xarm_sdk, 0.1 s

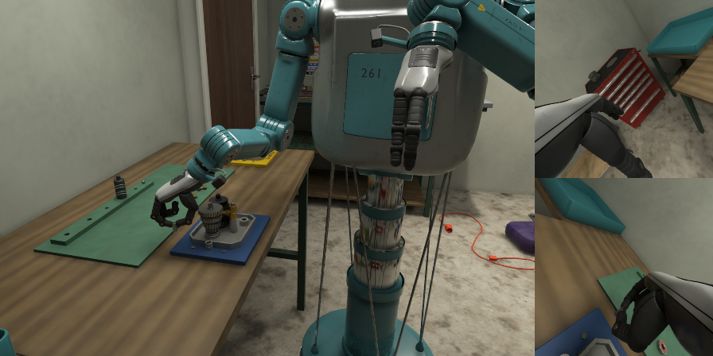R 416 -414 57, 3 -6 -100, 47 -88 7, 0, tips 18 35 106, 19 55 108, 6 45 63. L 468 66 316, 0 0 -100, -100 0 0, 96, tips 15 12 123, 21 -106 124, 4 -106 125. Base. Camera 1014 95 471, -85 -38 -37, -40 91 -2
right.set_servo_cartesian([416.1, -413.5, 56.6, 175.8, 0.0, 28.3])
right.set_gripper_position(0)
right.move_thumb(17.8, 35.0, 105.7)
right.move_index(19.0, 55.3, 107.8)
right.move_middle(6.5, 44.6, 63.1)
left.set_servo_cartesian([468.5, 65.7, 315.8, -180.0, 0.0, -90.0])
left.set_gripper_position(850)
left.move_thumb(15.2, 12.0, 123.1)
left.move_index(21.2, -105.7, 124.2)
left.move_middle(4.1, -106.2, 125.3)
base.move(0.0, 0.0, 0.0)

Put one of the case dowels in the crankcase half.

right.set_servo_cartesian([415.3, -365.9, 53.6, 175.9, -0.2, 28.4])
right.set_gripper_position(4)
right.move_thumb(17.8, 39.7, 103.4)
right.move_index(19.1, 50.9, 104.8)
right.move_middle(6.5, 44.7, 63.1)
left.set_servo_cartesian([468.2, 66.0, 315.7, -180.0, 0.0, -90.0])
